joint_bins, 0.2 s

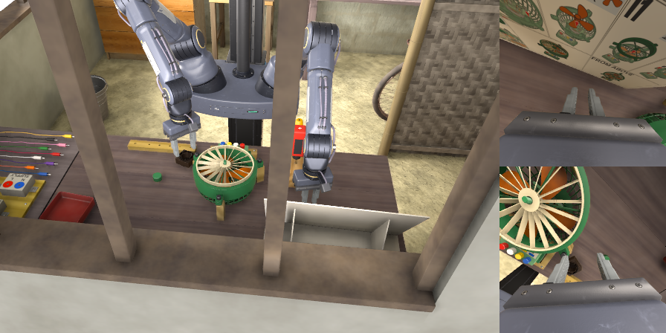R joints 2 39 17 104 -40 51 -3, 458 -138 158, 0 0 -100, 69 -72 0, 54. L joints 0 55 -16 72 -9 51 12, 583 278 92, 0 0 -100, 26 -97 0, 20. Torso joints 581. Base. Camera 1511 174 1085, -73 -7 -68, -10 99 1

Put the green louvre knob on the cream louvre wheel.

158 125 135 134 119 121 85 125 128 128 128 128 128 128 128 47 128 128 128 128
